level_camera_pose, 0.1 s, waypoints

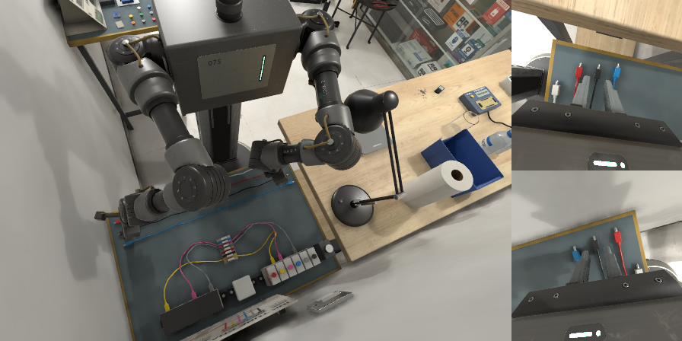R -357 979 167, -40 91 -14, -34 0 94, 26. L 210 979 400, 39 91 16, 37 0 -93, 26. Base. Camera 1020, 10 92 39, 99 -11 0
R411745292460591486466500594026 L553745350539591516537500407026 B500500500

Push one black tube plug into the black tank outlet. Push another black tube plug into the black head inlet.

R408750291460591485466500594026 L556750351540591516536500407026
